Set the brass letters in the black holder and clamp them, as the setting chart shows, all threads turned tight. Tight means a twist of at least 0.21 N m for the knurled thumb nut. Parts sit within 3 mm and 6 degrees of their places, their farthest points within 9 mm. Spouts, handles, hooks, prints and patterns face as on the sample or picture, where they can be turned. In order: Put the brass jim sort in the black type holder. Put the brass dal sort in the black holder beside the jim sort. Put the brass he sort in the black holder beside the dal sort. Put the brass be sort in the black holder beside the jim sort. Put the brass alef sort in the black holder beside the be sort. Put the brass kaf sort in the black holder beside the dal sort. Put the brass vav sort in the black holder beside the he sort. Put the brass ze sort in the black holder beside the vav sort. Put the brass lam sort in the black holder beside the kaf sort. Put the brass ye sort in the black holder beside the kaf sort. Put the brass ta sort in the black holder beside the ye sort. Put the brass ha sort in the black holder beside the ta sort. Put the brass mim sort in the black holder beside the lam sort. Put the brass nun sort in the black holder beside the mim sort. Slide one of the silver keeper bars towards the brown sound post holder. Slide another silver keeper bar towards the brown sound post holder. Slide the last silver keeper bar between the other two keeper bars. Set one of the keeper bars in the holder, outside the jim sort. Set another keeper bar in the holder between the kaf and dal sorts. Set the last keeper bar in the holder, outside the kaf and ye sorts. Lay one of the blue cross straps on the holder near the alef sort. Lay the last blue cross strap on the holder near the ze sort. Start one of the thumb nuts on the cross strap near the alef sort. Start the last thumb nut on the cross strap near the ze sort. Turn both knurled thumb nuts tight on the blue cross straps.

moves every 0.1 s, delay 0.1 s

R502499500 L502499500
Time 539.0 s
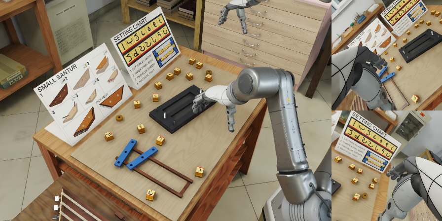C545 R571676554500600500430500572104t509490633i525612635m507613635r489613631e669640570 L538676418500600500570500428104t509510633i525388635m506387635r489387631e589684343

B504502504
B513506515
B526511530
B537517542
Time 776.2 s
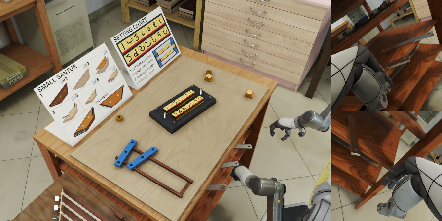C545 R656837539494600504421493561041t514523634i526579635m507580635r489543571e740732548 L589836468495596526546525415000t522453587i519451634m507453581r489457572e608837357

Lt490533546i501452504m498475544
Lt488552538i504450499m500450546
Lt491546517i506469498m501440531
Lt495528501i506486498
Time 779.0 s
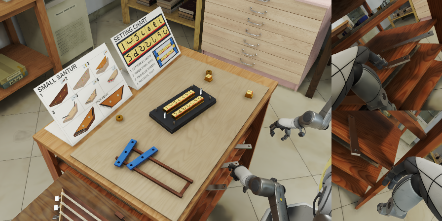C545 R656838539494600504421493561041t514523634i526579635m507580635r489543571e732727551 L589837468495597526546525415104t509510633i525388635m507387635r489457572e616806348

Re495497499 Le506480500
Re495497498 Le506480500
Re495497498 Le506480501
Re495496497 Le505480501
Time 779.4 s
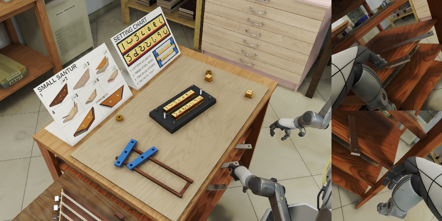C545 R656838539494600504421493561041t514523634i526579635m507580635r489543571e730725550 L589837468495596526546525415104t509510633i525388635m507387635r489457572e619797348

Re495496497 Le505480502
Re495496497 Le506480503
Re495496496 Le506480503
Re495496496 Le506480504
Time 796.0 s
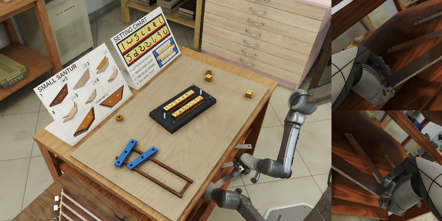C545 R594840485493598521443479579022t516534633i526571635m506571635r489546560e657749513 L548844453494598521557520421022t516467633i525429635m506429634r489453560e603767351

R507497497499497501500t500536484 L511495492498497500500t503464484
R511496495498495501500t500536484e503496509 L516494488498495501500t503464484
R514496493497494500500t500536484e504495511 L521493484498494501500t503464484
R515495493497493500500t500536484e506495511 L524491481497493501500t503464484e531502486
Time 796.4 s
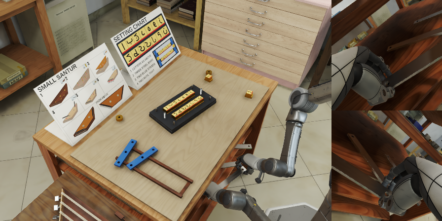C545 R599839483492598518438481576022t516534633i526571635m506571635r489546560e659748516 L554843448492598518562518424022t516467633i525429635m506429634r489453560e613769347

R516494492497492501500t500536484e507494512 L526489480497492500500t503464483
R516492492497492501500t500536484 L527488480497492500500t503464483
R516486492497492500500t500536484 L527482480497492500500t503464484
R515479492497492499500t500536484 L526475481496492500500t503464484
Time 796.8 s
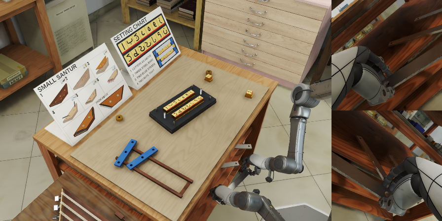C545 R605836479489599512429484569022t516534633i526571635m506571635r489546560e662745522 L566837439490599512571515431022t516467633i525429635m506429634r489453560e628769341

R512471493497492499500t500536484e502484520 L523468483496493499500t503464484
R509464494497493499500t500536484e499481521 L519462486497494499500t503464483
R506460496498495498500t500536484e497480519 L514459490498496499500t503464483
R504459497499497498500t500536484e497481516 L510459494498497498500t503464483
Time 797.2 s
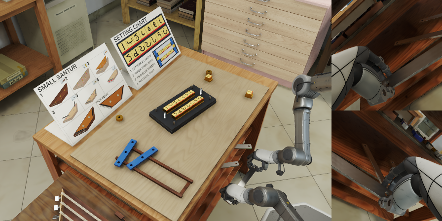C545 R609821476490599507422488562022t516534633i526571635m506571635r489546560e663737531 L574822432491599507577512438022t516467633i526429635m506429634r489453560e638767336

R503459498499497499500t500536484i497480493e497481515 L507459495499497498500t502464484
R502459498499497499500t500536484e496481514 L506459496499498498500t502464484
R502460498499498498500t500536484e496482513 L507459496498498498500t502464483
R502461498499498498500t500536484e496482511 L506460496498498499500t502464483
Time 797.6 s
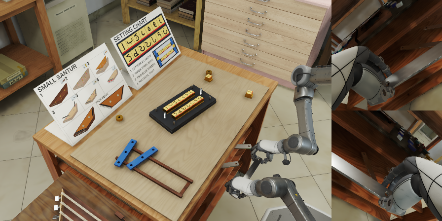C545 R610802475493600505419491559022t516534633i525571635m506571635r489546560e662729537 L577802430493600505580508441022t516467633i526429635m506429634r489453560e639766335

R502465499500498499500t500536484e496484510 L505465496499498499500t502464483
R502471499500498499500t500536484e496487508 L505470497t502464484
R501480499t500536484e497491505 L503480498499499499500t502464484
R501489499t499536484e498495503 L502488499t502464483
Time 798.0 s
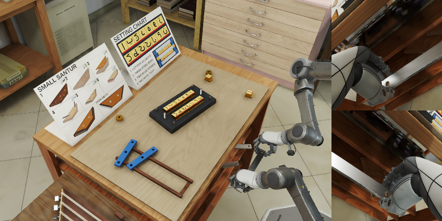C545 R611792475494600504418492557022t516534633i525571635m506571635r489546560e660724540 L579792429494600504582507443022t516467633i526429635m506429634r489453560e639767337

R501495499t499536484 Lt502464483
Rt499536484 Lt502464483
Rt499536484 Lt502464484
Rt499536484 Lt502464484
Rt499536484 Lt502464483
Rt499536484 Lt502464483
Rt499536484 Lt502464483
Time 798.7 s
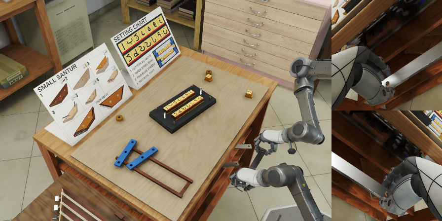C545 R611791475494600504418492557022t516533633i525571635m506571635r489546560e660724540 L579791429495600504582506443022t516467633i525429635m506429634r489453560e639767337

R500499499t499536484 Lt502464484
Rt499536484 Lt502464484
R500498499t499536484 Lt502464483
Rt499536484 Lt502464483
Rt499536484 Lt502464483
R500497499t499536484 L501497500t502464484
R500493499t499536484e500494501 L501493500t502464484e498495501
R501488499t499536484e500487501 L501488500t502464484e499488500
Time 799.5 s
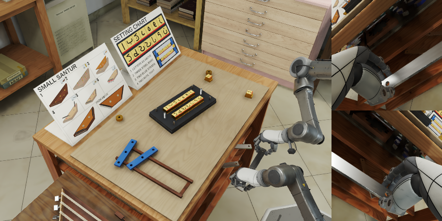C545 R611790475494600504418492557022t516533633i525571635m506571635r489546560e660723540 L579790429495600504582506443022t516467633i525429635m506429634r489453560e639767337

R501482499t499536484e500482500 L501482500t502464483e499482500
R500478499t498536484e500479501 L501478499t502464483e499480501
R500473499t498536484e500477501 L500473499t502464484e498480502
R500472499t498536484e500476502 L501472500t502464484e498480503
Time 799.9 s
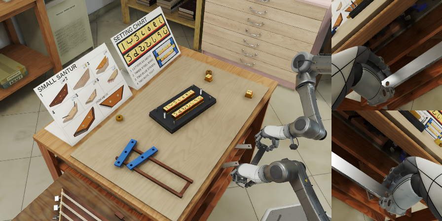C545 R611781475494600504418492557022t516533633i525571635m506571635r489546560e660714540 L579781429495600504582507443022t516467633i525429635m506429634r489453560e639758337

R501475499t498536484e500477501 L501476500t502464484e499480502
R501478499t498536484e500478501 L501478500t502464483e499480501
R500479499t498536484e500479500 L501478499t502464483e499480501
R500478499t498536484e500479501 L501477499t502464484e499480501
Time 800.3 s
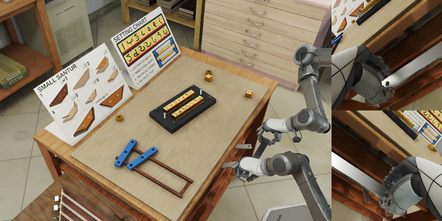C545 R611771475494600504418492557022t516533633i525571635m506571635r489546560e660705540 L579771429495600504582506443022t516467633i525429635m506429634r489453560e638749338

R501479499t498536484e500479500 L500479500t501464484e499480501
R501478499t498536484e500479500 L500479500t501464484e499479501
R501478499t498536484e500478500 L501478500t501464484e499479500
R500478499t498536484e500478501 L501478499t501464484e499479500
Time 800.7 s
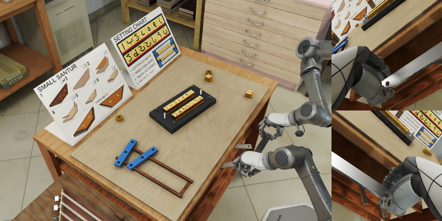C545 R611762475494600504418492557022t516533633i525571635m506571635r489546560e660696540 L579762429495600504582506443022t516467633i525429635m506429634r489453560e638740338

R500477499t498536484e500478501 L501477499t501464484e499480501
R501477499t498536484e500478501 L501478499t501464484e499480501
R501478499t498536484e500478501 L501478500t501464484e499480501
R500478499t498536484e500478500 L501478500t501464484m500517494e499479501
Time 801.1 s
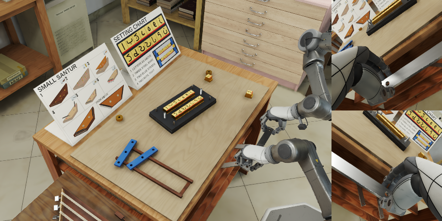C545 R611753475494600504418492557022t516533633i525571635m506571635r489546560e660686540 L579753429495600504582506443022t516467633i525429635m506429634r489453560e638731338

R500477499t498536484e500478501 L501477500t501464484e499479501
R501479499t497536484e500478500 L501479499t501464483i497520493e500479500
R501483499t497536484e500480500 L501483499t501464484e500479499
R500489499t497536484e500485499 L501489499t501464484e500484499
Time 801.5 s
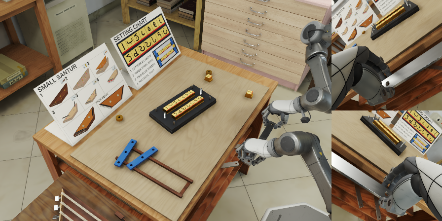C545 R611745475494600504418492557022t516533633i525571635m506571635r489546560e660677540 L579745429495600504582507443022t516467633i525429635m507429635r489453560e639721337

R500495499t497536484 Lt501464484
Rt497536484 Lt501464484
Rt497536484 Lt501464484
R501497499t497536484 L501497500t501464484
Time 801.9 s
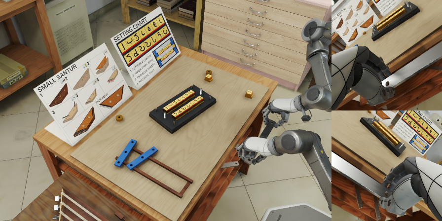C545 R611744475494600504418492557022t516533633i525571635m506571635r489546560e660676540 L579744429495600504582506443022t516467633i525429635m507429635r489453560e639720337

Rt497536484 Lt501464484
Rt497536484 Lt501464484
R499497500t497536484 L499497501t501464484
R496494503t497536484 L496494503t501464484
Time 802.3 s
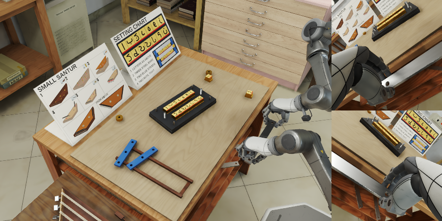C545 R610743475494600504418492557022t516533633i525571635m506571635r489546560e660676540 L578743429495600504582507443022t516467633i525429635m507429635r489453560e639720337

R489490508500501500500t497536484 L488490509500501500500t501464484i498519494m499516493
R482486514t497536484e495481509 L480486516500502500500t501464484
R474483520499502499500t497536484e493474512 L471483523500502499500t501464484
R468482525499503499500t497536484e493472512 L465482528500502499500t501464484e449505532
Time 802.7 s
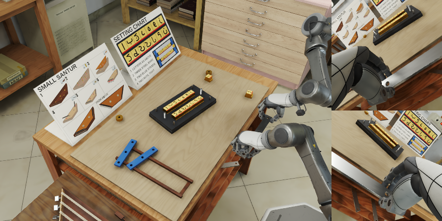C545 R603739481495600504419494558022t516533633i525571635m506571635r489546560e658669544 L570739436495600504581506441022t516467633i524429635m507429635r489453560e628722346

R465484526499503500500t496536484e494474510 L461484530500502500500t501464484e445501531
R465487527500503500500t496536484e494476508 L460487531500503500500t501464484e447497530
R466491527500503500500t496536484e493480506 L461491530500503499500t501464484e449493527
R465494527500503500500t496536484e493483504 L462494530500503500500t501464484e455491527
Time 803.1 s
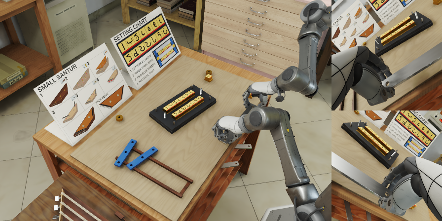C545 R588734493496600503422495562022t516533633i525571635m506571635r489546560e655659547 L553734449497600503578504438022t516467633i524429635m507429635r489453560e605721359

R464496527500502500500t496536484e492486502 L461497530500503500500t501464484e461490528
R465498526499502500500t496536484e491488500 L461498531500503500500t501464484e464488529
R465498527499503500500t496536484e490489499 L461498531500502500500t501464484
R465497527500503500500t496536484e488492497 L461498531500502500500t501464484
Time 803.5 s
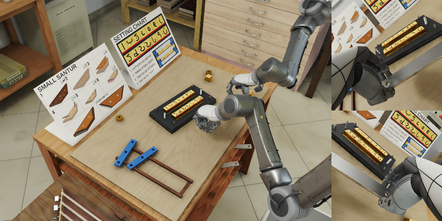C545 R570734507498600502425498566022t516533633i525571635m506571635r489546560e652653547 L533734465498600502575503434022t516467633i524429635m507429635r489453560e589716371

R465497526500503500500t496536484e486493495 L461498531500503500500t501464484
R465497526500503501500t496536484e486494494 L461497531500503500500t500464484
R465497527500503501500t496536484e485495493 L461497531501503500500t500464484m499517492
R466498526500503500500t496535484i497480492m500481491e483497491 L462498531501503500500t500464484
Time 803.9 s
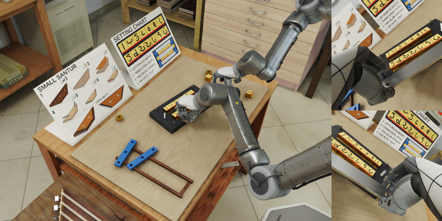C545 R555734519499600501428499569022t516533633i525571635m506571635r489546560e646650545 L516734479499600501572501431022t516467633i524429635m507429634r489453560e576708384

R465497526500503500500t496535484e481498489 L461498531500503500500t500464484
R464497526t496536484e480499487 L461498530t500464484
R465498526500502501500t496536484i499480493m500482492e478501485 L463499530500502501500t500464484
R468499525500503501500t496536484e478503483 L465500529500503501500t500464484e474461532
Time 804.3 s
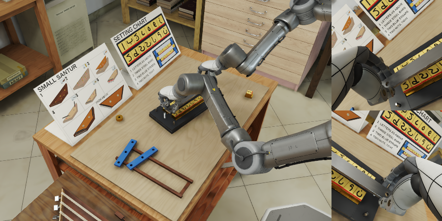C545 R539734532500600500430500572022t516533633i525571635m508571634r489546560e638649541 L498734492500600499569500428022t516467633i524429635m507429634r489453560e565695399

R474503520500503500500t495536484m499483492e479506482 L471503524t500464484m499516493e478463530
R479506514t495536484e482509482 L477506518501501500500t500464484i499519493
R488508508t496536484e486512485 L487509510501501500500t500464484
R496509502501500501500t496536484e492511489 L496509504t500464484
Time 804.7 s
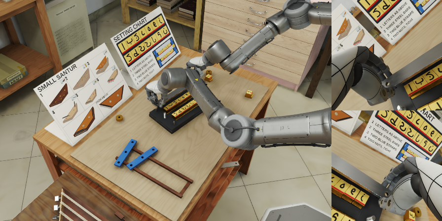C545 R531738538500600499432501573022t516533633i525571635m507571634r489546560e631651535 L489738500501600500568499427022t516467633i526429635m506429634r489453560e559682410

R500508498t496536484 L501508500t500464484
R502505498t496536484 L503505499t500464484
Rt496536484 L503502499t500464484
Rt496536484 Lt500464484
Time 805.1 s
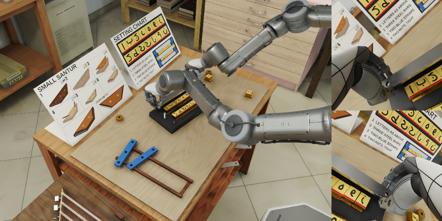C545 R531740538500600499432500573022t516533633i525571635m507571634r489546560e631653533 L489740500500600500568500427022t516467633i526429635m506429634r489453560e560682411

Rt496536484 Lt500464484
Rt496536484 Lt500464484
R501499498t496536484 Lt500464484
R501500498t496536484 L502501498t500464484
R501502497t496536484 L503503498t500464484
